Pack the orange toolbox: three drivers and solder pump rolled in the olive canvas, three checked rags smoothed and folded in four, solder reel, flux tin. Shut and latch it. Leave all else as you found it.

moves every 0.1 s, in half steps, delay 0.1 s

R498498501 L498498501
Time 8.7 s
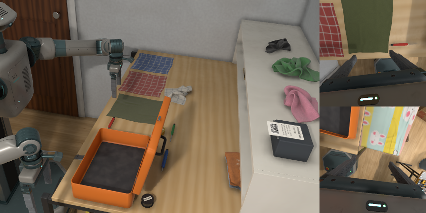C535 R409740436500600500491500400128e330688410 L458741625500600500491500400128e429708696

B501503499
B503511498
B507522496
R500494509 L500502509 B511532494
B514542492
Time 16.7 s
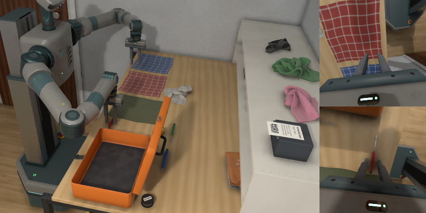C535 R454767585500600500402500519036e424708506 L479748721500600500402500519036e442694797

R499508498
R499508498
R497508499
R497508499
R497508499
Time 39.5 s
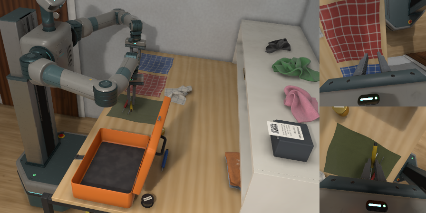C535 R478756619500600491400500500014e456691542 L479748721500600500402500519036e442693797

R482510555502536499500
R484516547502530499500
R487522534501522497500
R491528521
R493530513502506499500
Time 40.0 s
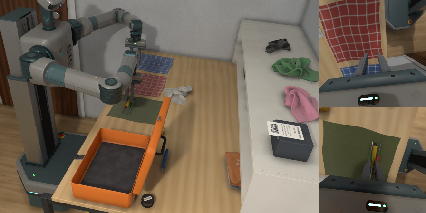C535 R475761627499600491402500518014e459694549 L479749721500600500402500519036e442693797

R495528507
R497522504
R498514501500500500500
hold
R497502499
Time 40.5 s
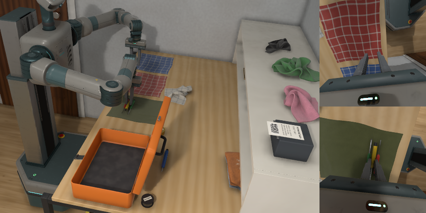C535 R475765628498600492402500519014e459697550 L479748721500600500402500519036e442693797

hold
hold
hold
R499498498500500500516
hold
hold
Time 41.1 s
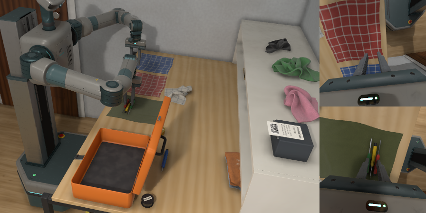C535 R475765628498600492402500519030e459697550 L479748721500600499402500519036e442693797

hold
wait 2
R498490496499500498504
R500478496
R505460488497500499500
R515448478496500500500
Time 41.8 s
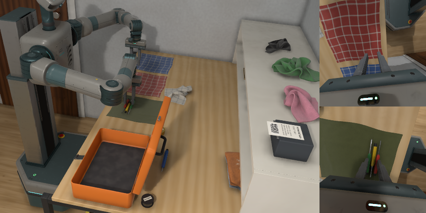C535 R476761627499600491402501519034e459695550 L479748721500600499402500519036e442693797

R529450457492500502500
R542460439488500502500
R554472423484500504500e492444481
R561478415483500502500e492442486
R565480410483500502500e492452486
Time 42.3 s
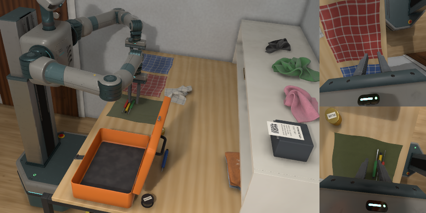C535 R485754615497598482402500519034e458685547 L479748721500600500402500519036e442693797

R563484410481500503500e493458490
R564482409481500503500e496450500
R564484409481500503500e498460505
R565482410483500502500e497470504
R563484410482500501500e501484506
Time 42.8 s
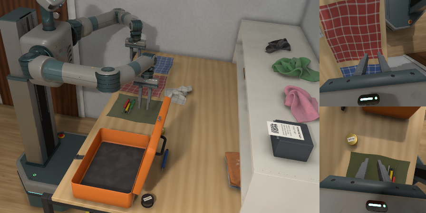C535 R500751595494595469402500519034e457676546 L479748721500600500402500519036e442693797

R563486410480500501500e501470515
R562488408480500501500e503470519
R559490407483500502500
R553496404485500501500
R548504399485500501500
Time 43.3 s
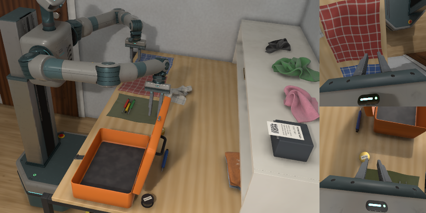C535 R514749573491590457402500520034e457671547 L479748721500600499402500519036e442693797

R545508398485500501500
R544510397485500501500
R544510399485500501500
R542510400485498501500
R539512404487498500500
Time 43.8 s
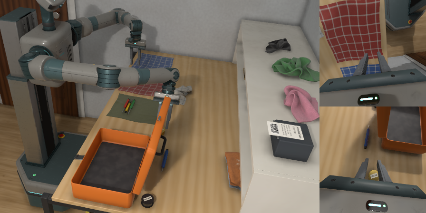C535 R524751553489585448402500520034e458675548 L479748721500600500402500519036e442693797

R531518413488498499500
R519526426
R508532439
R500536450497500499500
R495536457
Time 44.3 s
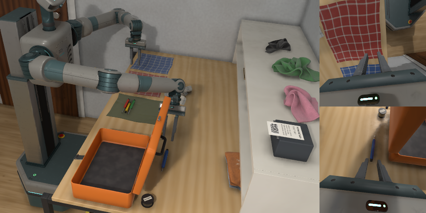C535 R528757538489582444402500520034e458680546 L479748721500600500402500519036e442693797

R494534463
R494526472
R494518480
hold
hold
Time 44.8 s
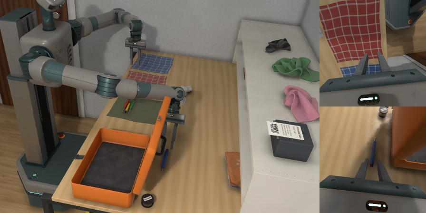C535 R527762532489582443402500520034e457683544 L479748721500600499402500519036e442693797

hold
R498502496
R496506493
R497512490
R496514488
R495516487500498500500
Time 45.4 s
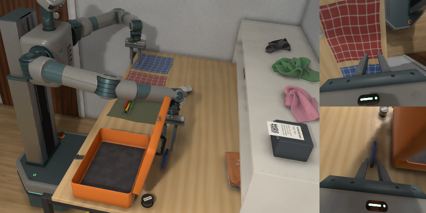C535 R527764531489582443402500520034e457685544 L479748721500600500402500519036e442693797

R495516487
R495514487
R497512490502500499500
hold
hold
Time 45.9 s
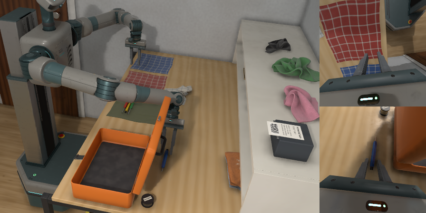C535 R527768529489582444402500519034e456686542 L479748721500600499402500519036e442693797

hold
hold
R497498499500500500466
hold
hold
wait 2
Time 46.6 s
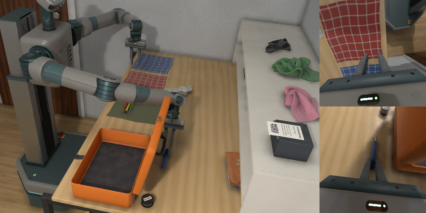C535 R527768529489582444402500519017e456686542 L479748721500600500402500519036e442693797

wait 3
R498494501
R498488505
R500474513
R501464520
R505456531
R505456543
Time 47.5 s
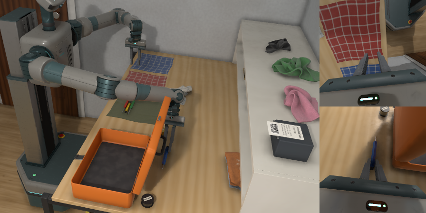C535 R528761533489582444402500519017e457684544 L479748721500600500402500519036e442693797

R508460562
R509466579
R511472592
R511474601
R508478603
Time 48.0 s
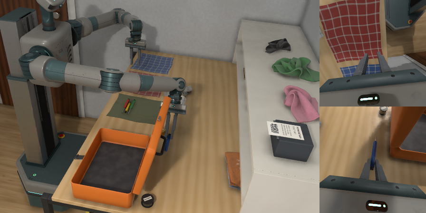C535 R531755551489582444402500519017e461680554 L479749721500600500402500519036e442693797

R501480604
R488484600
R473486598
R458492595
R448496594e505484531
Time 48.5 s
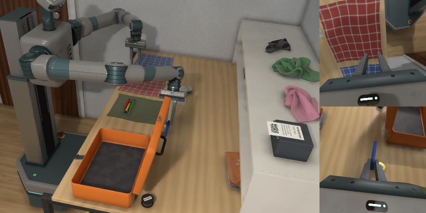C535 R527752573490582444402501519017e464678565 L479748721500600500402500519036e442693797

R443498592e507474539
R441498593e507474542
R438496592e507484539
R438498592e507482546
R439498589e503470553
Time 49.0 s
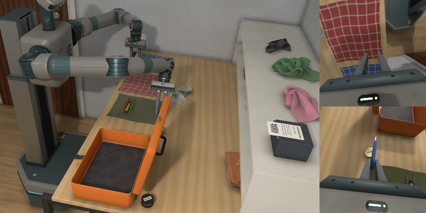C535 R514752594490582443402501519017e465673572 L479749721500600500402500519036e442693797

R436500589
R433502586
R429504584
R425504581e502486551
R424506577e499476557
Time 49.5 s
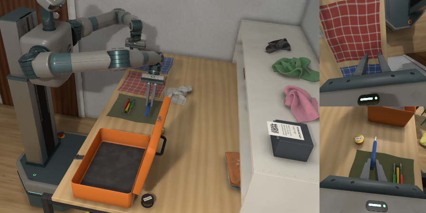C535 R500753613490582444402501519017e465668581 L479748721500600500402500519036e443694797

R421506577e499480557
R420506575e500492550
R420508575e502502554
R422508574
R428510568
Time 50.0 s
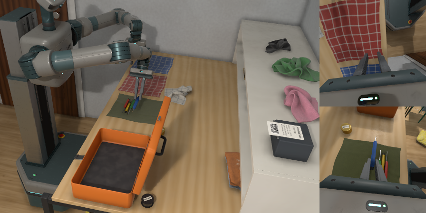C535 R484755628490582444402501519017e465665593 L479748721500600500402500519036e443694797

R436514559
R453520543
R469526526
R481528515
R489528506501500502500
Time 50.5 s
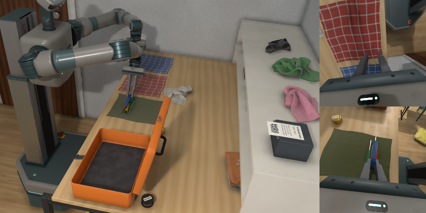C535 R475760637489582444402500519017e465668600 L479748721500600500402500519036e443694797

R493522504
R496516500
hold
R497502499
hold
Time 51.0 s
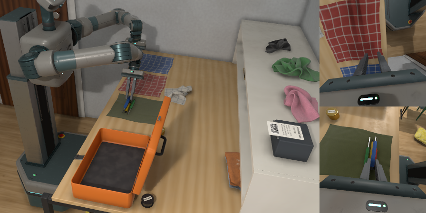C535 R474763638489582444402500519017e465671601 L479748721500600499402500519036e443694797

hold
R499500498499500498500
R502502499
hold
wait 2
R496498497500500500515
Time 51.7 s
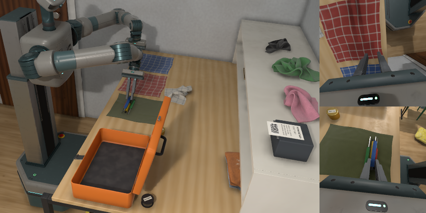C535 R475764638489582444402500519017e465671601 L479748721500600500402500519036e443694797

R498498496500500500511
hold
R499498498
hold
hold
R496492502 L499498498500500500492
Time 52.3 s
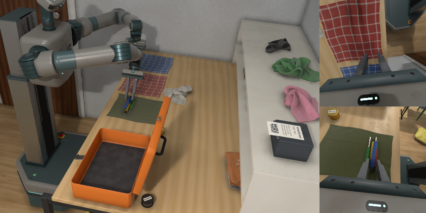C535 R475764638489582443402500519028e465671601 L479748721500600499402500519036e443694797

R498486505 L498498496
R498474508502502499500 L496498493
R496466509504502500500 L495498487
R485462497511502499500 L492500472
R475464479517500498500 L487502455
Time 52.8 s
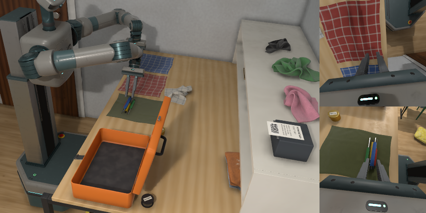C535 R474758639489584447402500520028e465668600 L478749718500600499402500519028e444694796

R465472455527500495500 L481506435502500499500
R456478440533500494500 L477508419
R450482427536500492500 L475508411
R446482425537500494500 L473508408
R445486427536500494500 L473510408
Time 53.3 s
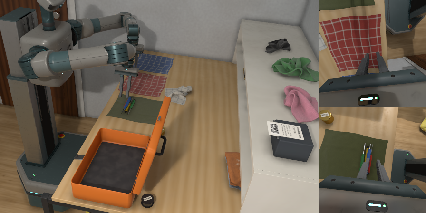C535 R465754627494594466402501519028e461660571 L474751703500600500402500519028e458697784

R451490433534502495500e455496349 L472512406
R458500443529502496500 L473516403
R466508454523500497500 L472518402
R471516463519500497500 L472522402e563518402
R475520470517500498500 L472522402
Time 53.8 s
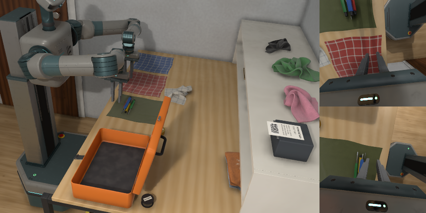C535 R457755615498599487402500519028e453661544 L469755682500600500402500519028e473701765

R478522471515500499500 L472522402
R477524474512500498500 L474522401
R480526475512500498500 L475524407
R481526478511500499500 L476526417
R486528483508500498500 L482528437
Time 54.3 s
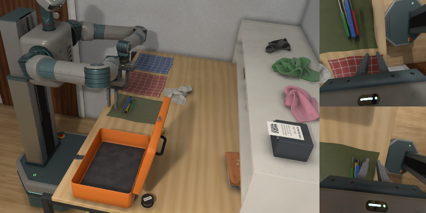C535 R452761609499600498402500519028e447667531 L463761660500600501402500519028e483705742

R490530490506500499500 L486530457
R494532494 L492532477
R496530500e503522496 L494530489
R496524502 L497524495
R498514501 L499514498
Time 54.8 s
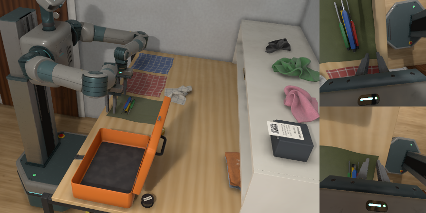C535 R451767608500600500402500519028e446672528 L462767655500600500402500519028e484710736

hold
R497502499
R498500501
hold
hold
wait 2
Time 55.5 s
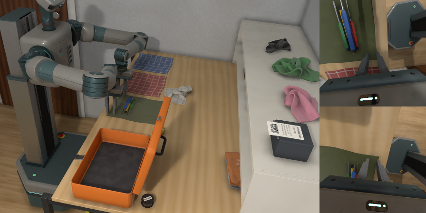C535 R451768608500600500402500519028e446673528 L462768655500600500402500519028e484711736

L498500501
R498498501
hold
hold
L498498501
hold
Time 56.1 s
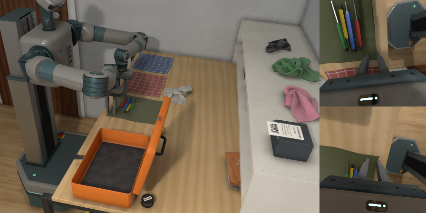C535 R451768608500600500402500519028e446673528 L462768655500600500402500519028e484711736

hold
hold
hold
hold
hold
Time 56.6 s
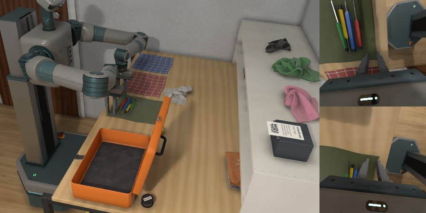C535 R451768608500600500402500519028e446673528 L462768655500600500402500519028e484711736

R500502500 L498502501
R500504500 L498504501
R500506500 L498506501500502500500
R500506500 L498506501
R500504500
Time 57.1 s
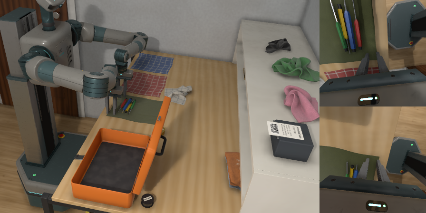C535 R452769608500600500402500519028e446674528 L462769655500600500402500520028e483712736

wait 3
R498500501 L498500501
hold
R498502501
L498502501
hold
hold
R498502501500500500490 L498502501500500500490
R498504501500500500490 L498500501500500500490
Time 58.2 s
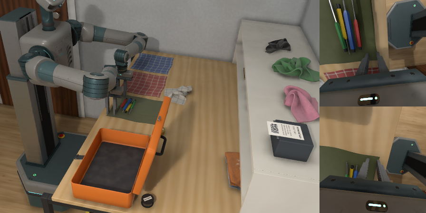C535 R452769608500600500402500519020e447674528 L462769655500600500402500520018e483712737

R498502501500500500490 L498500501500500500491
R498502501500500500491 L498502501500500500491
R499502498500500500495 L498502501500500500495
hold
L498500501
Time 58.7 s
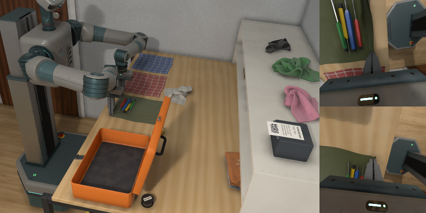C535 R452769608500600500402500519003e447674528 L462769656500600500402500520002e483712737

hold
hold
L500502500
hold
hold
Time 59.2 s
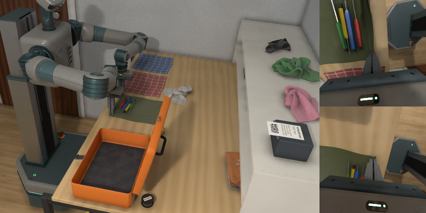C535 R452769608500600500402500519003e446674528 L462769656500600500402500520002e483712737

L498500501
hold
hold
L498502501
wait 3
L498500501
hold
hold
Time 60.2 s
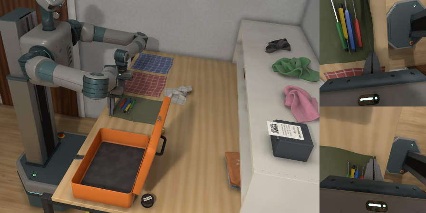C535 R452769608500600500402500519003e446674528 L462769656500600500402500520002e483712737

L500502500
hold
hold
L498500501
hold
hold
L498502501
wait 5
L498500501
hold
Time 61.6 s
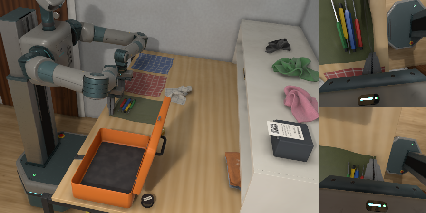C535 R452769608500600500402500519003e446674528 L462769656500600500402500520002e483712737

hold
L498502501
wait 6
L498500501
hold
L500502500
hold
hold
hold
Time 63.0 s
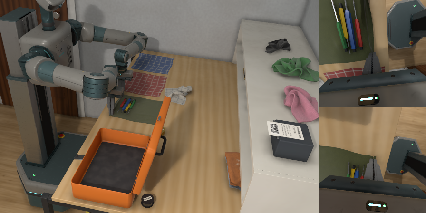C535 R452769608500600500402500519003e446674528 L462769656500600500402500520002e483712737

L498500501
hold
L498502501
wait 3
R499500498 L500500500
R500498500 L500496500
R502492499499500503500 L502490499499500503500
R504486498500500504500 L504484498500500504500
R505480497501500506500 L504480500501500506500
R505478497502500508500 L506478499502498508500
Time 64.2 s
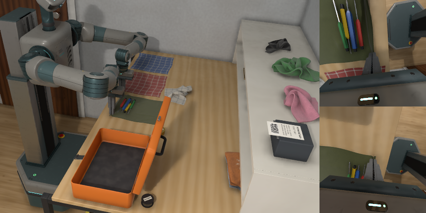C535 R453768608498600500402498519003e446673528 L463767655498600500402498520002e484711737

R506480499502500508500 L508480498503498510500
R510482497501502511500 L511480499503500510500
R512484496502500512500 L511482499502500512500
R514484497502500512500 L512484498502500512500
R514484497503500514500 L514486497503500514500
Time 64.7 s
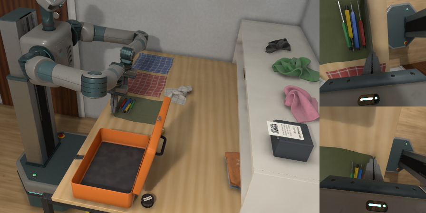C535 R455764607489599502403489519003e445672527 L465763655489599502402489519002e484709737

R514486497503500514500 L514486497503500514500
R514488497503500514500 L514486497503500514500
R514490497503500514500 L514488497503500514500
R516492496503500514500 L517492498502500512500
R516494496503500514500 L517494498502500512500
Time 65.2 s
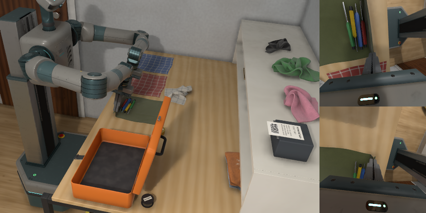C535 R459761607478598505404478519003e445674527 L469761654478598504404478519002e485708735

R519494497502500512500 L517496498503500514500e504492491
R519496497502500512500 L519498497503500514500e506486486
R519496497500500513500 L519498497503500514500e506482490
R518498495503500514500 L519498497502500512500e506484486
R518498495503500514500 L519498497502500512500e505492484
